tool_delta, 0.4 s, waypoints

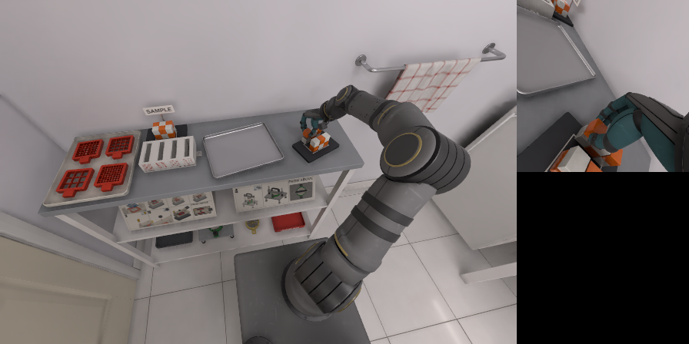R 185 527 578, -1 100 0, -57 0 82, 19, tips 13 22 104, 17 54 105, 3 55 105. Base. Camera 595, 0 81 59, 100 0 0

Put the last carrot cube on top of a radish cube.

R497500512501500499486t501513496i500492498m500496498 B500500500
